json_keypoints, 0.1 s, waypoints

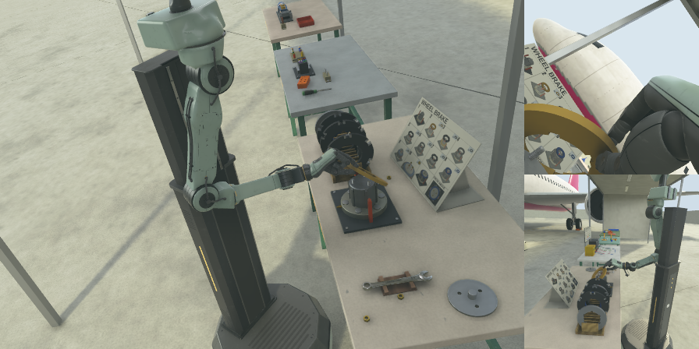R 315 358 218, 74 46 -49, 18 56 81, 0, tips 21 44 148, 22 69 150, 8 54 76, -14 52 67. Base. Camera 1037 -761 1156, -61 56 -56, 75 63 -19
{"arm": {"points": [226.3, 302.5, 277.1, 313.1, 352.4, 210.1, 316.7, 363.7, 226.2], "thumb": [20.9, 44.2, 148.2], "index": [22.1, 68.6, 150.2], "middle": [8.2, 54.3, 76.1], "ring": [-13.5, 51.7, 67.5]}, "base": [0.0, 0.0, 0.000]}

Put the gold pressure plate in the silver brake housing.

{"arm": {"points": [221.7, 285.7, 259.0, 310.2, 341.2, 199.1, 313.4, 351.0, 216.3], "thumb": [29.4, 74.7, 134.8], "index": [27.8, 37.5, 135.3], "middle": [8.1, 52.9, 76.4], "ring": [-13.5, 51.8, 67.5]}}
